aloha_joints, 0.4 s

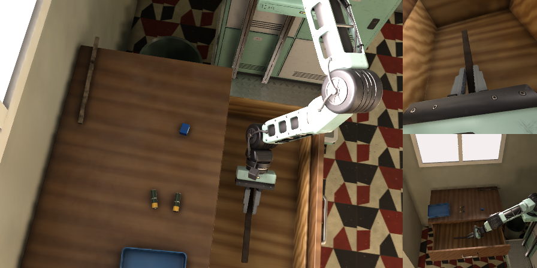R joints -23 90 -23 104 4 -64 -150, 770 -126 603, 82 1 -57, 1 -100 0, 17. Torso joints 655. Camera 1113 -328 1946, -38 2 -92, -13 99 8
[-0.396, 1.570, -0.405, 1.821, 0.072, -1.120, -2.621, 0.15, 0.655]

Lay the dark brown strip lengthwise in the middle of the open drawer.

[-0.389, 1.703, -0.396, 1.676, 0.120, -1.100, -2.623, 0.00, 0.655]
